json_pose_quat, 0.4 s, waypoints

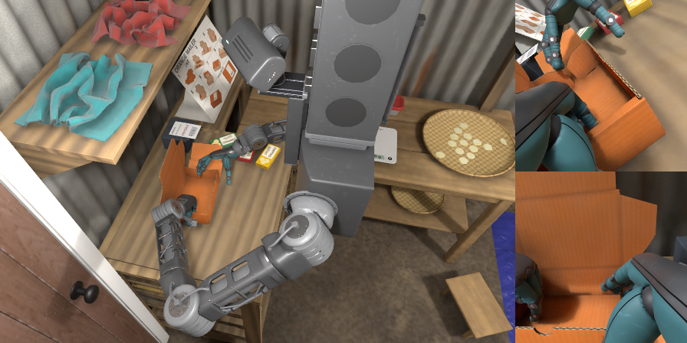R 401 -131 75, 19 63 -75, 98 -14 13, 96, tips 15 -15 122, 21 104 125, 4 110 123, -13 109 120. L 449 19 26, 1 -2 -100, 1 100 -2, 29, tips 15 -13 125, 16 -69 124, 6 -44 74, -10 -41 65. Base. Camera 65 652 1216, 12 -59 -80, -98 -19 -2
{"right": {"position": [0.401, -0.131, 0.075], "rotation": [0.179, -0.692, -0.630, -0.302], "gripper": 0.096, "thumb": [0.015, -0.015, 0.122], "index": [0.021, 0.104, 0.125], "middle": [0.004, 0.110, 0.123], "ring": [-0.013, 0.109, 0.120]}, "left": {"position": [0.449, 0.019, 0.026], "rotation": [0.003, 0.006, 1.000, -0.010], "gripper": 0.029, "thumb": [0.015, -0.013, 0.125], "index": [0.016, -0.069, 0.124], "middle": [0.006, -0.044, 0.074], "ring": [-0.010, -0.041, 0.065]}, "base": [0.000, 0.000, 0.000]}

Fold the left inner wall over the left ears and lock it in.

{"right": {"position": [0.404, -0.158, 0.111], "rotation": [0.180, -0.693, -0.630, -0.301], "thumb": [0.016, -0.014, 0.123], "index": [0.022, 0.108, 0.123], "middle": [0.004, 0.109, 0.124], "ring": [-0.012, 0.109, 0.121]}, "left": {"position": [0.446, 0.021, 0.025], "rotation": [0.000, 0.004, 1.000, -0.003], "gripper": 0.045, "thumb": [0.015, -0.009, 0.124], "index": [0.015, -0.096, 0.124], "ring": [-0.010, -0.040, 0.066]}}
